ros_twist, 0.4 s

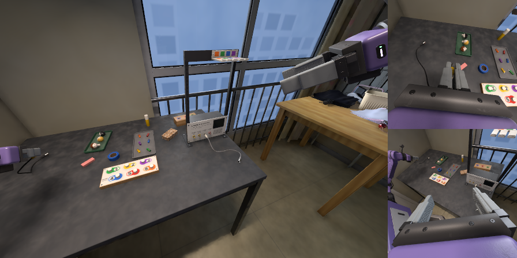R 441 -204 1182, 42 72 -55, 86 -51 0, 94. L 467 582 922, 78 21 -59, 26 -97 0, 9. Base. Camera 138 2 1256, 82 1 -57, 1 -100 0

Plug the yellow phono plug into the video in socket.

right_twist: {linear: {x: 0.000, y: 0.000, z: 0.000}, angular: {x: 0.00, y: 0.00, z: 0.00}}
right_gripper: {position: 0.094}
left_twist: {linear: {x: -0.138, y: -0.136, z: 0.145}, angular: {x: -0.01, y: 0.00, z: 0.02}}
left_gripper: {position: 0.000}
cmd_vel: {linear: {x: 0.000, y: 0.000}, angular: {z: 0.000}}
